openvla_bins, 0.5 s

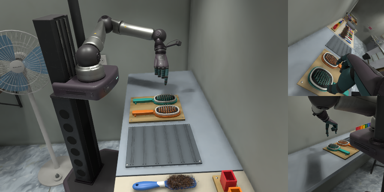R 114 -92 1170, 6 87 50, 1 50 -87, 50, tips 15 2 125, 15 91 125, 6 43 74, -10 40 66, -21 39 59. Base. Camera 647, -6 -87 -49

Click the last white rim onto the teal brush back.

done
